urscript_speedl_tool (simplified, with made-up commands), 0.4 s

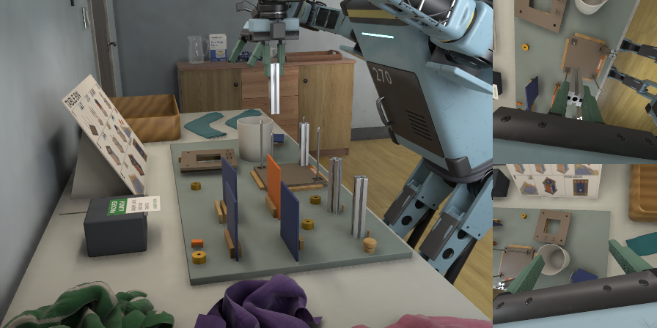R -16 158 1441, -49 83 -26, -47 0 88, 110. L 63 151 1136, 0 100 0, 98 0 22, 21. Base. Camera 449, -1 32 95, 100 2 0

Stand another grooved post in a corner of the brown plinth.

right: speedl(in_tool([0.000, 0.000, 0.000, 0.00, 0.00, 0.00]), a=5)
right: rq_move(0)
left: speedl(in_tool([0.138, -0.036, 0.022, -0.02, -0.01, 0.04]), a=5)
left: rq_move(225)
set_base([0.000, 0.000, 0.000])
